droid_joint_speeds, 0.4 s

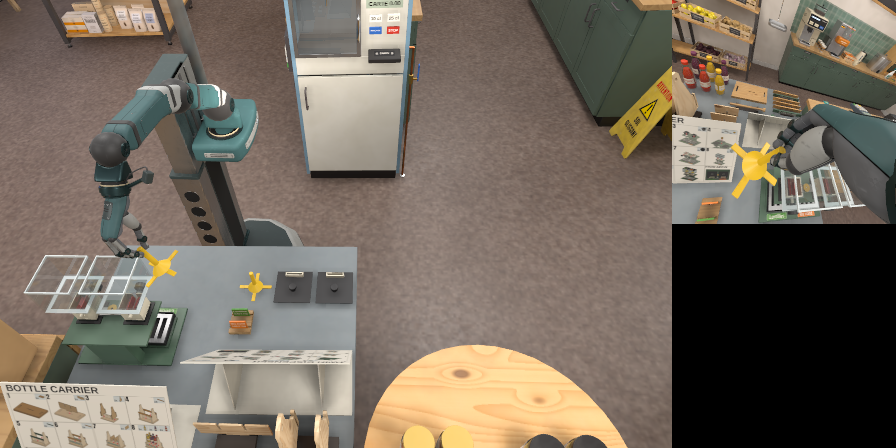R joints 90 45 35 66 30, 96 -721 1251, 30 -1 -95, -40 -91 -12, 6, tips 15 38 125, 24 59 125, 6 58 126. Torso joints 664. Base. Camera 655 -1303 2067, -10 64 -76, 99 9 -5

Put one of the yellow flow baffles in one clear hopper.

[0.01, 0.00, 0.00, 0.00, 0.00, 1.00, 0.000, 0.000, 0.000, 0.000, 0.000, 0.000, 0.000, 0.000, 0.000, 0.000, -0.045, 0.000, 0.002]
